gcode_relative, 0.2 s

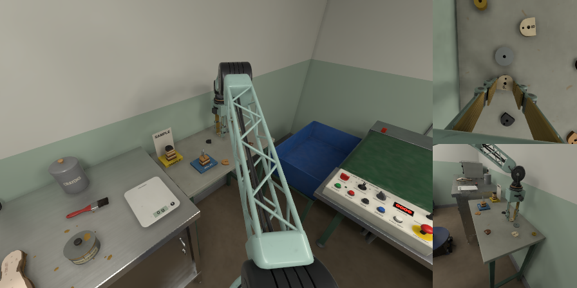R 878 -632 26, 0 0 -100, -100 10 0, 48. Camera 45 152 779, 59 -53 -60, -67 -74 0

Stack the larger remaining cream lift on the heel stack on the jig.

G91 G1 X0.0 Y0.0 Z3.0 A0.0 B0.0 C0.0 S39.9
